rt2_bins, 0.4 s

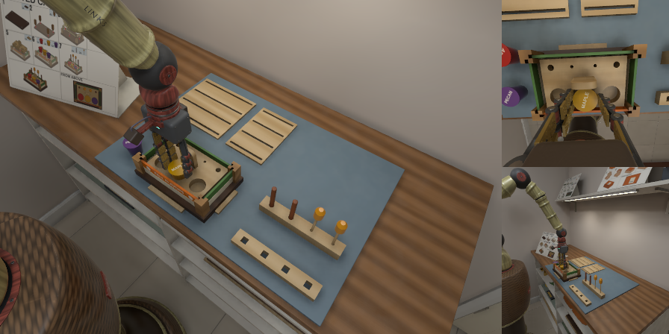R 446 157 94, 0 0 -100, 41 -91 0, 48. Base. Camera 358 -326 695, 32 52 -79, 87 -49 3

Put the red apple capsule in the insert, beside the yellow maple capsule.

0 128 128 128 128 128 128 141 128 128 128
